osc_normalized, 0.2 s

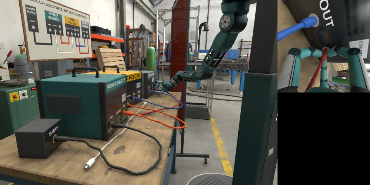R 664 62 46, 80 50 -33, 58 -53 61, 14, tips 0 -14 135, 15 9 136, -13 8 136. Base. Camera -474 959 344, 82 -53 -22, -55 -84 -1

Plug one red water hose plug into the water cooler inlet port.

[0.000, 0.000, 0.000, 0.000, 0.000, 0.000, 0.69, 0.000, -0.038, 0.000, 0.023, 0.015, -0.001, -0.032, 0.016, 0.001, 0.000, 0.000, 0.000]
